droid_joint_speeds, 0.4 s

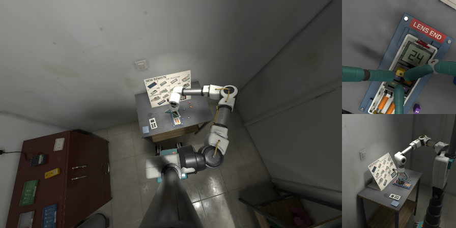R joints 93 37 -113 105 -95 68 -24, 444 -93 30, 0 0 -100, 5 -100 0, 15, tips 0 -14 167, 12 7 168, -12 7 167. Torso joints 393. Base. Camera 48 -14 1072, 36 -5 -93, -14 -99 0

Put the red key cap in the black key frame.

[0.01, 0.02, 0.00, 0.02, 0.00, 0.01, 0.00, 0.91, 0.000, 0.000, 0.000, 0.000, 0.000, 0.000, 0.000, 0.000, 0.000, 0.000, 0.000, 0.000, 0.000]
